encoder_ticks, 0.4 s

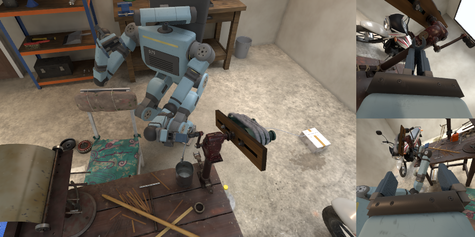R joints 52 12 -19 134 -121 76 30, 452 -60 1172, 44 90 -7, 86 -44 -27, 94. L joints 44 -11 20 83 59 77 111, 648 493 988, -21 96 20, 66 -2 75, 10. Torso joints 137. Camera 1159 766 1731, -59 -36 -73, -52 85 0
2641,2189,1829,3572,675,2912,2385,94,2545,1919,2275,2989,2716,2920,3313,10,137

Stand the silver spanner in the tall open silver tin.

2641,2189,1829,3572,675,2912,2385,94,2656,1908,2356,2882,2781,2865,3084,0,137
